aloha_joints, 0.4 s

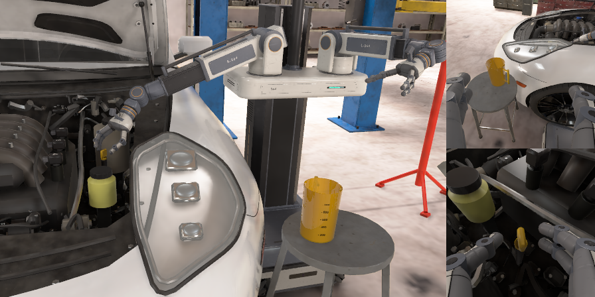R joints 87 68 145 52 -38 12, 201 -833 766, 51 -57 -65, -70 -71 7, 47, tips 0 -32 145, 12 32 146, -12 32 147. L joints 17 93 22 65 -95 1, 521 84 1052, 20 -89 -42, -97 -22 1, 126, tips 0 75 145, 12 -74 147, -12 -74 147. Torso joints 625. Camera 1716 -826 1330, -90 26 -35, 27 96 4
[0.301, 1.615, 0.022, 1.142, -1.663, 0.021, 1.00, 0.000, 0.075, 0.145, 0.012, -0.074, 0.147, -0.012, -0.074, 0.147, 1.522, 1.190, 0.145, 0.906, -0.661, 0.202, 0.37, 0.000, -0.032, 0.145, 0.012, 0.032, 0.146, -0.012, 0.032, 0.147, 0.625]

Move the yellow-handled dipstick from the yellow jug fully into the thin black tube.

[0.301, 1.615, 0.022, 1.142, -1.663, 0.021, 1.00, 0.000, 0.075, 0.145, 0.012, -0.074, 0.147, -0.012, -0.074, 0.147, 1.526, 1.300, 0.106, 0.808, -0.736, 0.328, 0.48, 0.000, -0.039, 0.145, 0.012, 0.038, 0.146, -0.012, 0.039, 0.147, 0.625]
